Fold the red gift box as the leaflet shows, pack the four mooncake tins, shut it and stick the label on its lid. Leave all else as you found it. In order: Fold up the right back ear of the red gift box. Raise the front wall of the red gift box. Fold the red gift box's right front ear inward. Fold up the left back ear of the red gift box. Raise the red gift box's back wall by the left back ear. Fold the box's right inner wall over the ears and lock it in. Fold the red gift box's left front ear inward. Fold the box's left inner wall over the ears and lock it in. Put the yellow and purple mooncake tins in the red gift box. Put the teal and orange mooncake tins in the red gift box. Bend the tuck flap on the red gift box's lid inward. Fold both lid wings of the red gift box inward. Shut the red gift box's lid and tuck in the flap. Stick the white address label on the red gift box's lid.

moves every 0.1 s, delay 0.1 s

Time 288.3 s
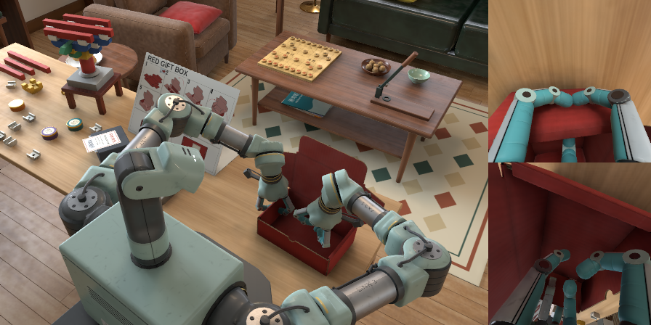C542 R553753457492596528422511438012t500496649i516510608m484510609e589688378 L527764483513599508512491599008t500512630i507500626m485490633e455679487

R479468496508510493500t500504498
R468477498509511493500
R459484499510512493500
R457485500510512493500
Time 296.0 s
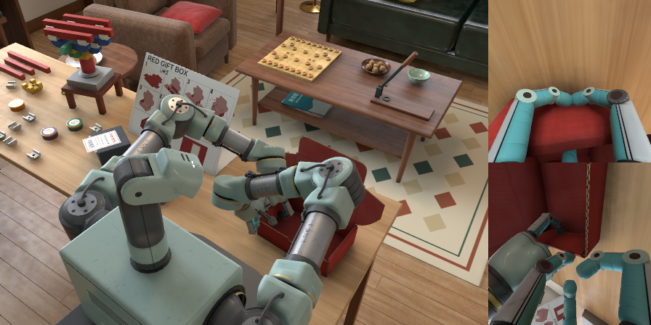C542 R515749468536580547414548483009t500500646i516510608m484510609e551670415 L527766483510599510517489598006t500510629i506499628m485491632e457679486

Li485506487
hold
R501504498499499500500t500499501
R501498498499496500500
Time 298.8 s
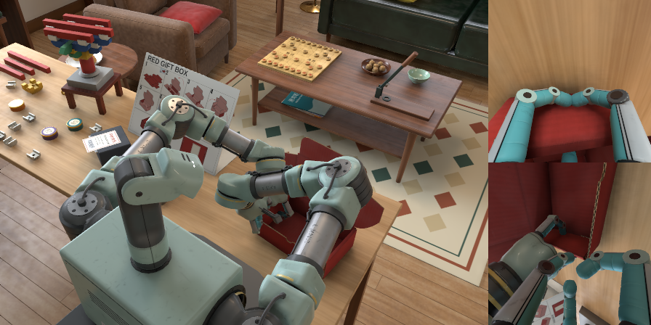C542 R516747467535581547415548480009t500500647i516510608m484510609e552669414 L527767483511599510517488598006t500510628i506499628m486491631e457680486

R500507499
R500508499
R500511499
R501513499t500500499
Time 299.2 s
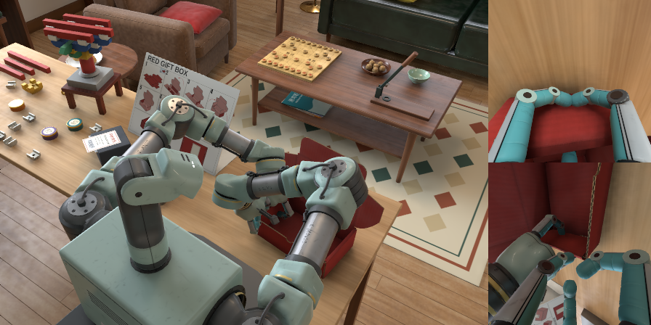C542 R515748467536581547415549482009t500500647i516510608m484510609e552670414 L527767483511599510517488598006t500510628i506499628m486491632e457680486

R501513499
hold
hold
hold
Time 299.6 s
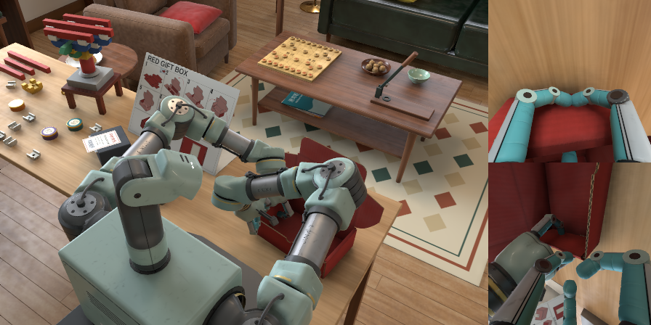C542 R515748467536580548415549482011t500498646i516510608m484510609e552670414 L527767483511599510517488598006t500510628i506499628m486491632e457680486

hold
R501513500
R501515500t500503500
R501516500
R501518500
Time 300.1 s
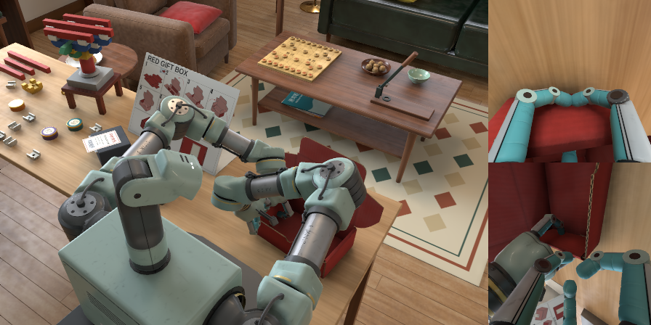C542 R515748468536580548415549482011t500498646i516510608m484510609e551670415 L527767483511599510517488598006t500510628i506499628m486491632e457680486

R501519500 L500501498t500488493i483507487m522513481
R500520500t500504500 Lt500487493
Li483507486m522514480
Lt500487492
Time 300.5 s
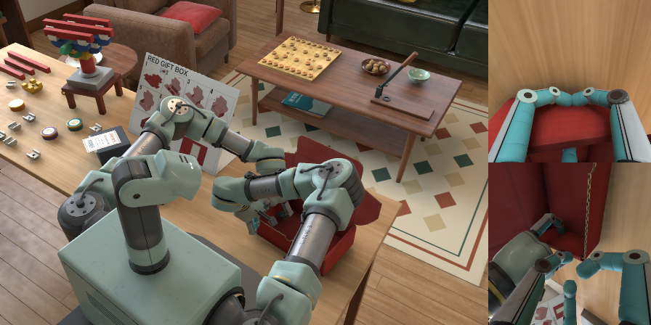C542 R514749468536579549415550482011t500497647i516510608m484510609e551671415 L527767483511599510517488598005t500510629i506500629m486491633e457680486

Rt500506500 Lm523514478
hold
Rt500507499
hold
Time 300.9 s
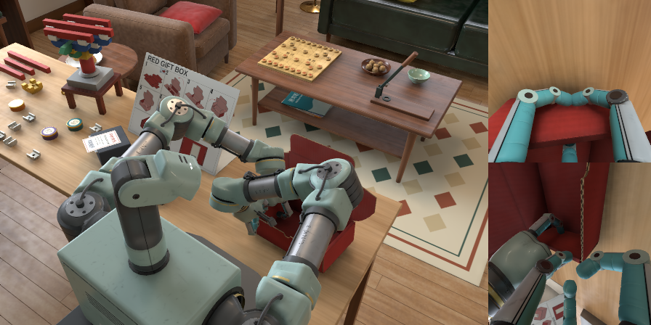C542 R514750468536580548415550482011t500497649i516510608m484510609e551673415 L526767483511599510517488598005t500510630i506500629m486491634e457680486

Li483506484
Rt500506497
Rt500503498 Lm521515479
hold
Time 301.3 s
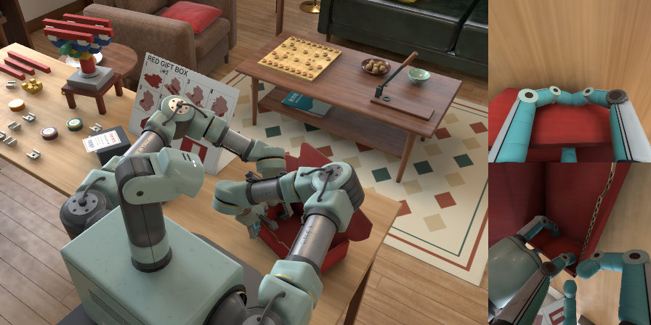C542 R515754468536581546414548481012t500504647i516510608m484510609e551674415 L527767483511599509517489598005t500509630i506500629m487490633e457680487

Rt500502498
Rt500500499
hold
R501498499t500500499
R504493497t500499499
R507487495t500498500
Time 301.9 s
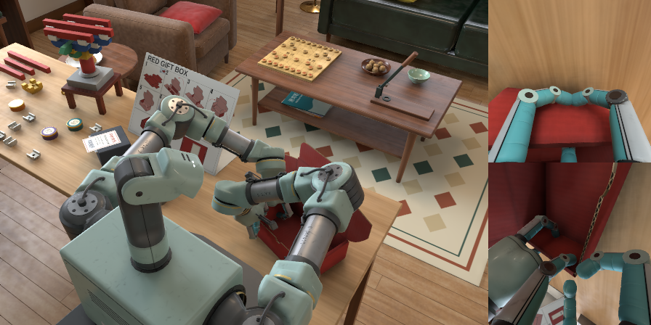C542 R515754468535581547414548481012t500504645i516510608m484510609e551674415 L527767483511599509518489598005t500509630i506500629m487490633e457680486

R507479494t500496501
R505474495t500496502
R503470496
R504471494500501501500t500499501 L500499499
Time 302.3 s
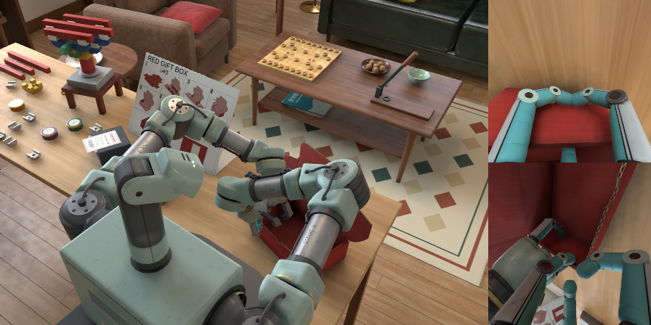C542 R517747467535581547414548481009t500500646i516510608m484510609e554668413 L527767483511599509518489598005t500509630i506500629m487490633e457680486

R512475483497502504500 L500498499
R523481471495504507500e534487475 L500497499
R532485461493504510500e546492465 Lt500489492i485505486m519515481
R535487458492505511500e550495459 Lt500492495i488503491m515512486
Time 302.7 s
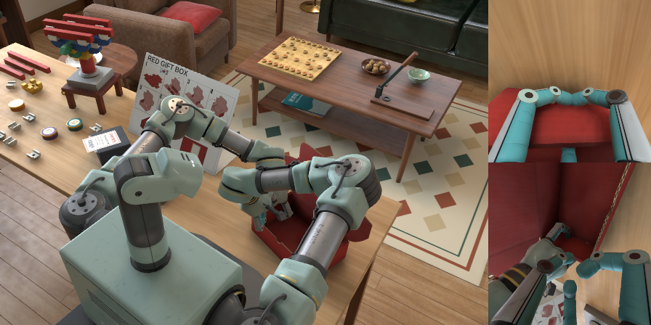C542 R522739460532584543412543482009t500500647i516510608m484510609e563662405 L527767483511599509518489598005t500509630i506500630m487490633e457680486

R535488457491505512500e550499455 L500498498
R533488457491505512500
R532490457493508512500
R530491457495512513500
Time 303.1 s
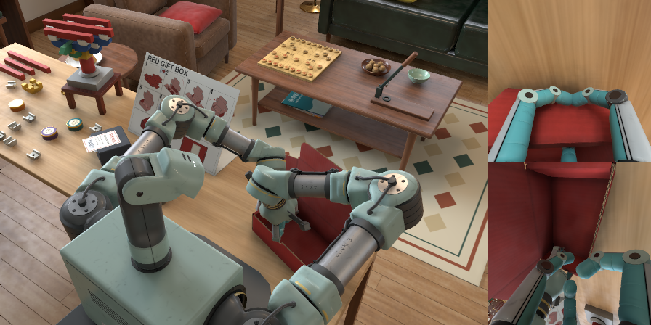C542 R533736446522592533405528484009t500500647i516510608m484510609e579662389 L527767482511599509517489598005t500509630i506500630m487490633e457679486

R530494457496516513500
R529493458497517514500
R529494458497517514500
R529493458497516514500
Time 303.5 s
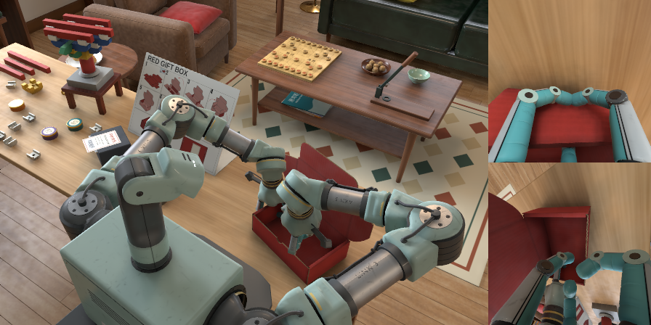C542 R543734431512596526401512500009t500500647i516510608m484510609e591666370 L527767482510599510517489598005t500509630i506500630m487490633e457679486

R529494457496516513500e523509438
R528494460496516512500
R519495471497511509500
R509497485499506505500
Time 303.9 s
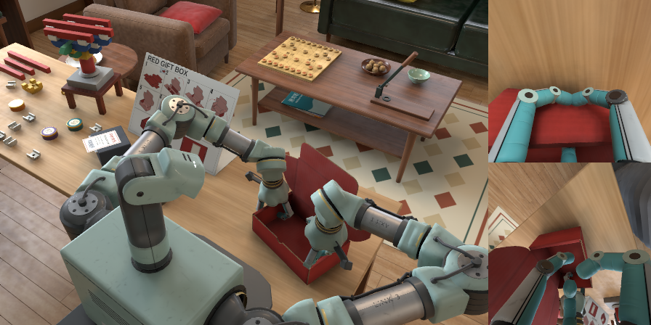C542 R553732416501598521402497519009t500500647i516510608m484510609e598669349 L527767482510599510517489598005t500509630i506500630m487490633e457680486

hold
hold
hold
hold
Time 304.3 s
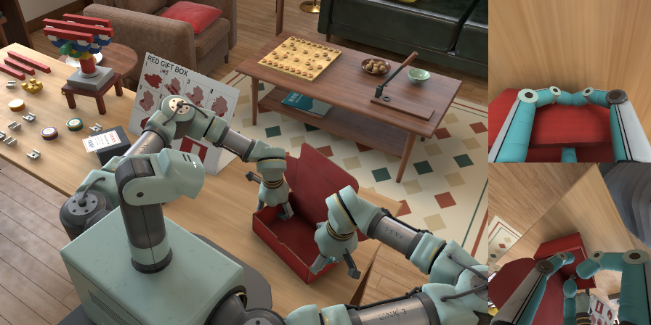C542 R554732414499598521403494522009t500500647i516510608m484510609e598669347 L527767482510599510517489598005t500509630i506500630m487490633e457680486

hold
L498498500
hold
hold
hold
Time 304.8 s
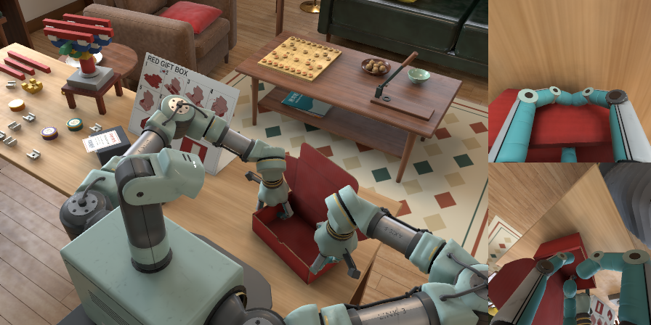C542 R554732414499598521403494522009t500500647i516510608m484510609e598669348 L527767482510599510518489598005t500509630i506500630m487490633e457679486

L496499501500494500500
L493499503500488500500
L491499503500484500500
L491499503500483500500t500491494i487503489m516513484
L492499502500483500500t500490493i485504487m518514482
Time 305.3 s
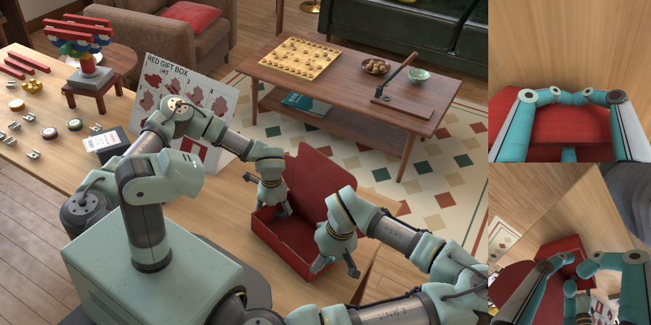C542 R554732414499598521403494522009t500500647i516510608m484510609e598669348 L525767483509599511505489599005t500509630i507500630m488489633e456680487

L493499502500483500500t500488492i483505485m519516480
L495499501500488500500t500488491i482506484m520517479
Lt500489492i484505486m519516481
Lt500492494i487503489m515514484
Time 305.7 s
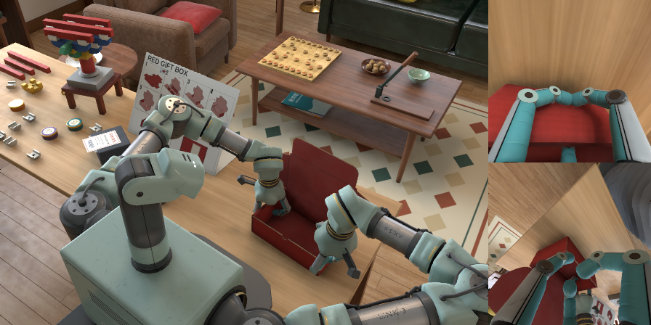C542 R554732414499598521403494522009t500500647i516510608m484510609e598669348 L523767484507599512488489599005t500509630i507500630m488489633e455680487

Lt500490493i485504487m517516482
Lt500489491i483505485m519517479
R500499498499500499500 Lt500491493i486505488m516513484
R503501487496502498500 L499498500t500497498i495502497m506505496
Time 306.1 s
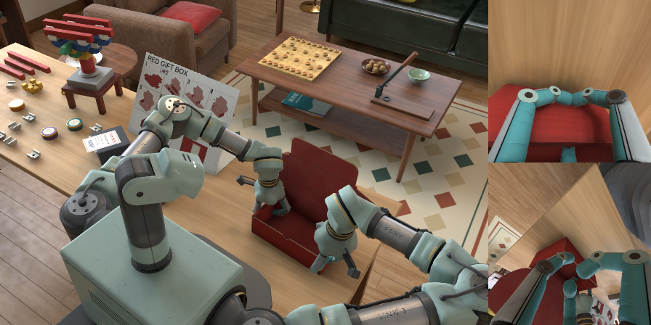C542 R554732414499598521403494522009t500500647i516510608m484510609e598669348 L523767484507599512487489599005t500509630i507500630m488489633e455680487

R507503474492503496500 Lt500501500i501500500m499500500
R511505464489504495500 Lt500502500i502499500m498499500
R511505463489504494500 L500497499t500503500i503498500m497498500
R508503473492503496500 Lt500504500i504497500m496498500
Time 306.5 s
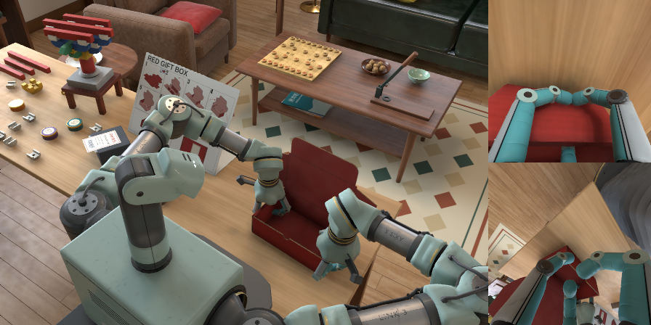C542 R557733406504599512403501525009t500500647i516510608m484510609e599668344 L523767484507599512487489599009t500511630i508500630m486488634e455680487

L500497499t500512502i514489501m489496499
Lt500515502i518486502m487496499
L499498499t500513502i513489502m492498499
L499497499m497500500
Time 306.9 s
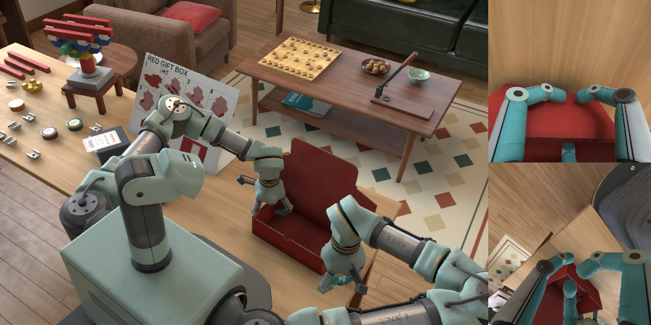C542 R558734400506600506404504527009t500500647i516510608m484510609e599667343 L523766484507599512487489599035t500524632i522489631m476484633e455680487

L498495498i501498501
L495485495m500501500
L492473491
L491463490
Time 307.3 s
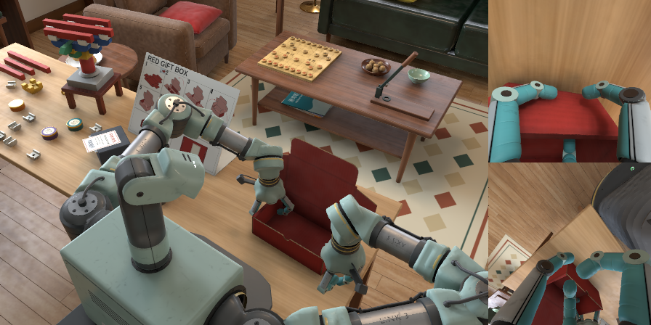C542 R558734400506600506404504527009t500500647i516510608m484510609e599667343 L523764483507599512487489599042t500529633i525486632m475485633e454677488

L492458491
L494457493
L492457495500501501500t500503500i503498501m497498501
L478461502501507502500t500506506i511494511m490494511
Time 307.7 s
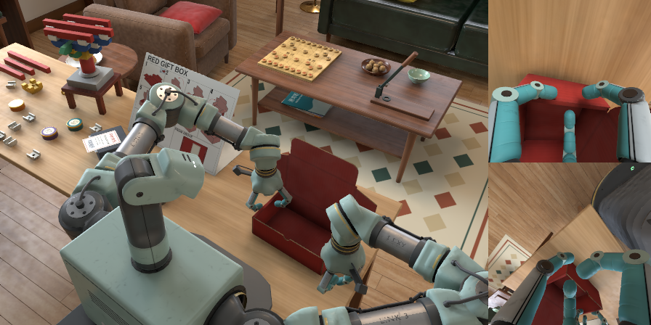C542 R558734400506600506404504527009t500500647i516510608m484510609e599667343 L520750481507599512487489599042t500529633i525486633m475485633e450668488

L462464509502514504500t500513512i512493512m489494512
L449467515502520505500i509495510m491495510
L445467517502522506500e451471500
L444468517502523506500t500504503
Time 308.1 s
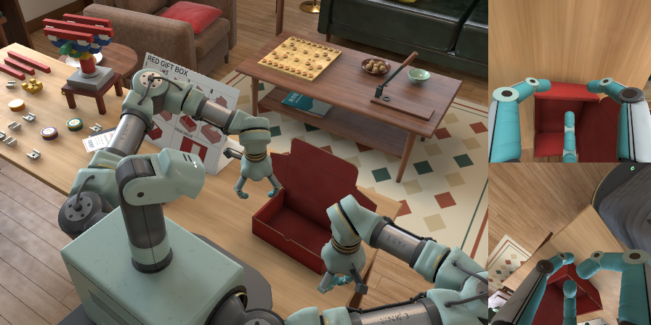C542 R558734400506600506404504527009t500500647i516510608m484510609e599667343 L508738484505599513504486599068t500541644i537479644m463479645e436658489

L448469515502521505500t500501501i500500501
L463479510501515504500t500500499
Lt500500499
hold
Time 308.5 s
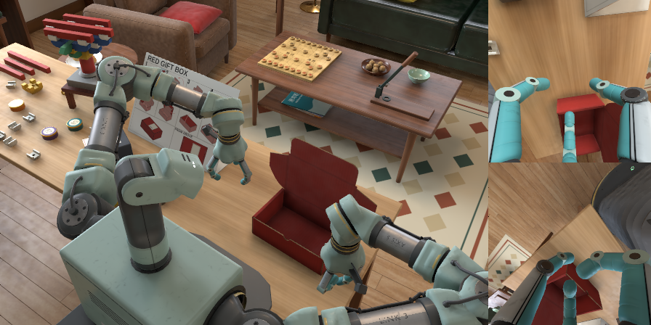C542 R558734400506600506404504527009t500500647i516510608m484510609e599667343 L492729489503599514526485595069t500542645i537479646m463478645e422652487

L500499500
hold
R499499499m499500500
Rt500488504i503502511m496501511
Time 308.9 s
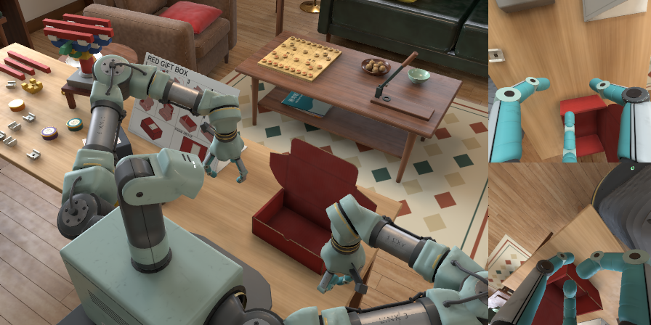C542 R558734400506600506404504527009t500500647i516510608m484510609e599667343 L492729490502599514527486595070t500543645i537479646m463478645e423652487

Rt500464509i517510531m482510531
Rt500441506i540523538m460523538
Rt500436498i549528527m452528527
Ri536521511m464521510
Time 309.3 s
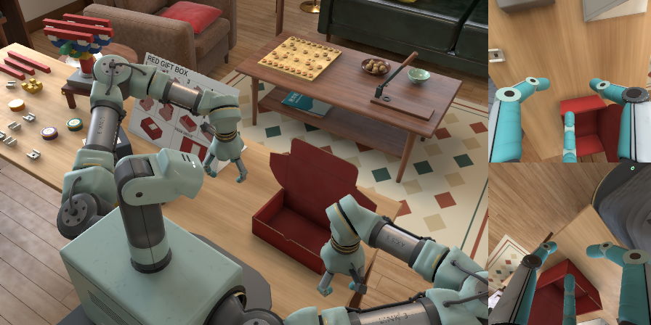C542 R558734400506600506404504527097t500446655i550529647m450529648e599667343 L492729489502599514527485595070t500543645i537479646m463478645e423652487

Ri517510500m483510500
Rt500488495i508504498m492505498
hold
Ri504502499 Lt500500501
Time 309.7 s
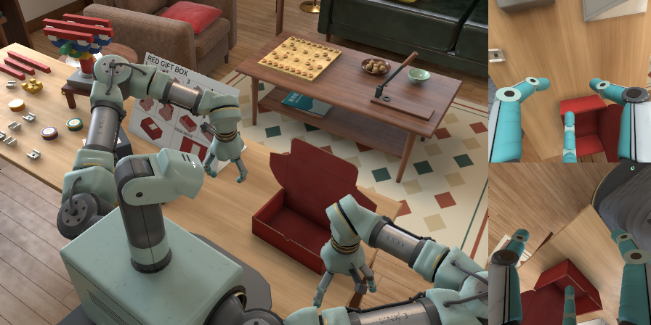C542 R558734400506600506404504527142t500420647i569540647m430540647e599667343 L492729489502599514527485595070t500543645i537479646m463478645e423652487

Lt500506503i505497502m495497502
Lt500516504i516491503m484491504
Lt500527503i524486503m474485503
Lt500530499i528484499m472484499
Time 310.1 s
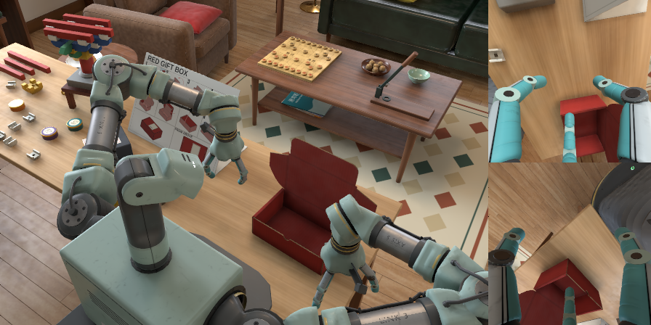C542 R558734400506600506404504527142t500418646i571541647m429541647e599667343 L492729489502599514527486595101t500558649i551471649m449470649e423652487

Lt500521498i520488497m480489497
Lt500513498
Lt500508499
Li502499500
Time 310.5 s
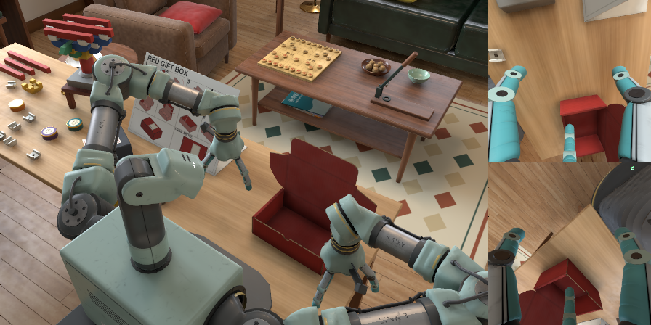C542 R558734400506600506404504527142t500418646i571541647m429541647e599667343 L492729489502599514527485595142t500582647i570460646m429459647e423652487

Lt500501499
Rt500505500i496498500m503498500 Lt500494500i496503500m504502500
Rt500513500i489494500m510494500 Lt500486500i489506500m511506500
Rm510494500
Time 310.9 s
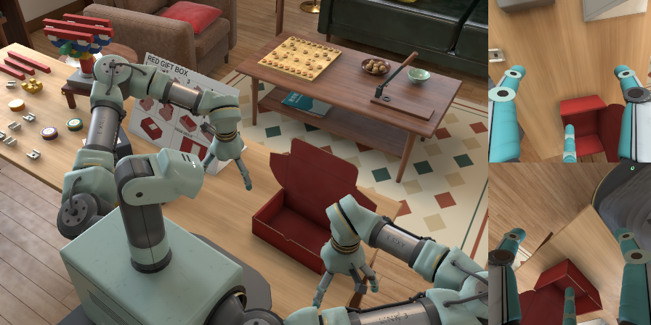C542 R558734400506600506404504527138t500424647i567538647m433539647e599667343 L492729489502599514527485595137t500577647i566462647m434462647e423652487

Rt500510500i491495500m509495500 Lt500490500i490505500m510505500
Rt500506500i491495500m509495500 Lt500494500i490506500m510505500
Rt500505500i490494500m509495500 Lt500495500i490506500m510506500
Rt500505500i490494500m509495500 Lt500495500i490506500m510506500
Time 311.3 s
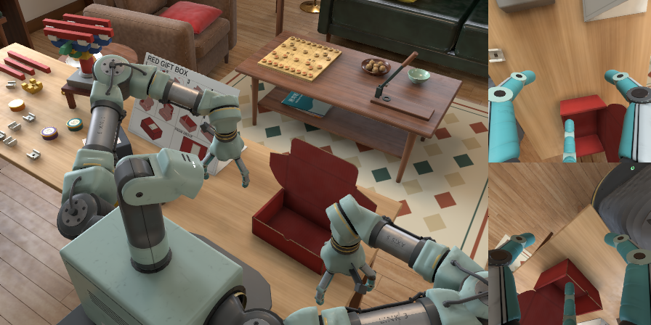C542 R558734400506600506404504527112t500435647i555532647m445532647e599667343 L492729489502599514527485595110t500566647i554469647m447469647e423652487

Rt500506500i490494500m509495500 Lt500494500i491505500m509506500
Rt500507500i496498500m508495500 Lt500492500i496502500m504502500
Rt500508500i496498500m503498500 Lt500492500i496502500m504502500
Rt500508500i497498500m503498500 Lt500491500
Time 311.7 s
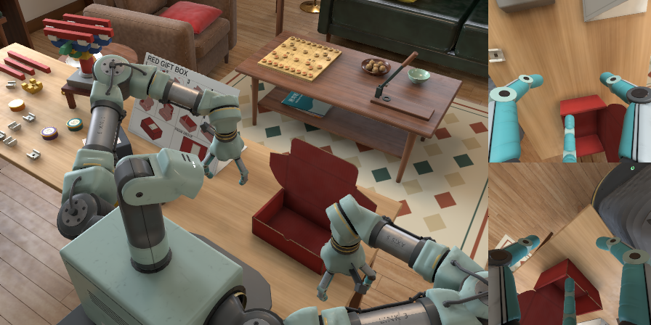C542 R558734400506600506404504527094t500443647i547527647m454527647e599667343 L492729489502599514527486595093t500557647i546473647m454473647e423652487

Rt500499500i494497499m505497499 Lt500500499i495503500m505503500
Rt500509499i482489497m519489497 Lt500490499i482511497m518511497
Rt500502500i499500500m501500500 Lt500498500i500501500m500501500
Rt500503500i504502501 Lt500498500i501500500m499500500
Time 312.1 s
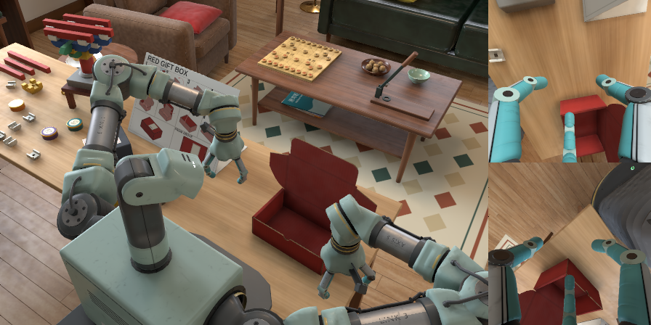C542 R558734400506600506404504527071t500450646i535520645m465520646e599667343 L492729489502599514527485595071t500549647i535480646m465480646e423652487

Ri509505501 Lt500502500i509495501m491495501
Lm495497500
Li503498500
Rm499500500
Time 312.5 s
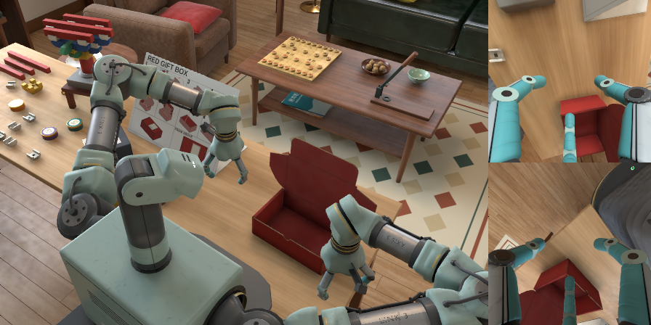C542 R558734400506600506404504527086t500449647i544525647m456525647e599667343 L492729489502599514527485595085t500551647i544475647m456475647e423652487

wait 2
B500503500
B499509501
B498516501
B497523501
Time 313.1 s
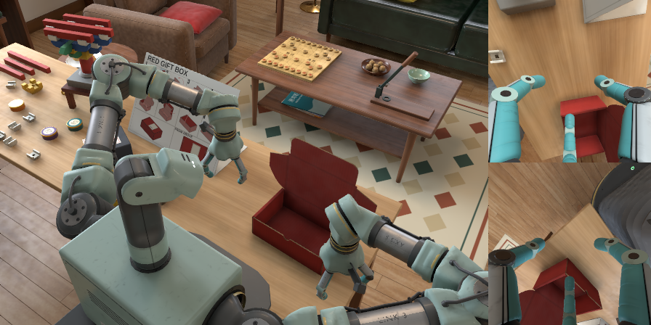C542 R556734402506600507404504527086t500449647i544525647m456525647e596667345 L490729491502599515527485595086t500551647i544475647m456475647e420652489

B497529502
B496535503
B496541503
B495547503
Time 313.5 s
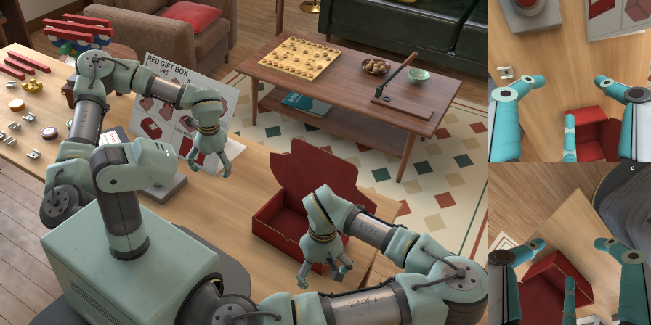C542 R544734410506600507404504526086t500449647i544525647m456525647e584667353 L477729499502599514526485595086t500551647i544475647m456475647e407652496

B494552503
B493557504
B493561504
B493565504
